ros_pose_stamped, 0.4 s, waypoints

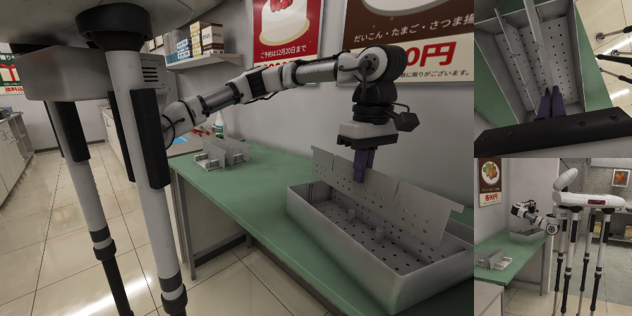R 395 -491 172, -1 0 -100, -78 63 1, 2. Base. Camera -109 -502 376, 79 52 -33, 54 -84 -4
pose: {position: {x: 0.3946, y: -0.4915, z: 0.1716}, orientation: {x: 0.433, y: -0.902, z: -0.002, w: 0.002}}
gripper: {position: 0.0019}
base: {forward: 0.0000, left: 0.0000, turn_left: 0.000}

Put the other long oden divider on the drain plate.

pose: {position: {x: 0.3945, y: -0.4916, z: 0.1413}, orientation: {x: 0.433, y: -0.901, z: -0.002, w: 0.003}}
gripper: {position: 0.0000}
base: {forward: -0.0001, left: 0.0001, turn_left: 0.000}
